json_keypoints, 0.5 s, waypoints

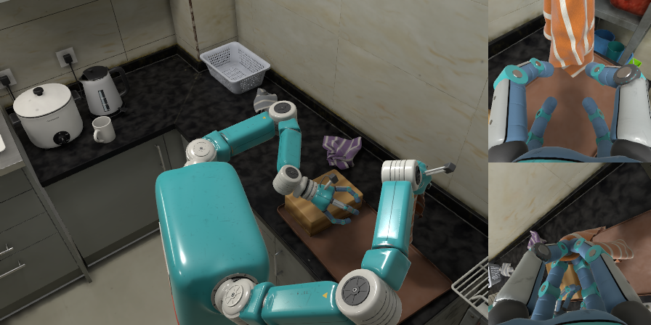R 568 -128 410, 61 41 -67, -61 -30 -74, 0, tips 0 -6 124, 7 0 126, 0 7 126, -5 0 127. L 447 -30 226, 78 -48 -41, -13 -75 65, 50, tips 0 32 123, 32 0 123, 0 -31 123, -32 0 123. Base. Camera -28 -786 1259, 15 71 -69, 96 -27 -7
{"right": {"points": [494.6, -177.3, 491.1, 574.3, -124.6, 417.9, 562.2, -130.5, 403.1], "thumb": [0.0, -6.1, 123.8], "index": [6.8, 0.0, 125.5], "middle": [0.0, 6.8, 125.6], "ring": [-5.4, 0.0, 126.7]}, "left": {"points": [353.5, 27.6, 275.1, 442.5, -56.1, 248.7, 451.2, -3.6, 203.7], "thumb": [0.0, 31.8, 123.1], "index": [31.9, 0.0, 123.2], "middle": [0.0, -31.3, 123.4], "ring": [-31.9, 0.0, 123.3]}, "base": [0.0, 0.0, 0.000]}

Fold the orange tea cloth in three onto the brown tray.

{"right": {"points": [487.3, -149.3, 489.4, 575.7, -116.0, 414.7, 561.9, -117.2, 400.4], "thumb": [0.0, 29.3, 90.4], "index": [-38.1, 0.0, 68.9], "middle": [0.0, -39.3, 69.1], "ring": [42.8, 0.0, 67.6]}, "left": {"points": [353.7, 27.6, 275.2, 442.7, -56.1, 248.9, 451.4, -3.5, 203.8], "thumb": [0.0, 31.9, 123.1], "index": [32.2, 0.0, 123.1], "middle": [0.0, -31.4, 123.3], "ring": [-32.2, 0.0, 123.2]}}
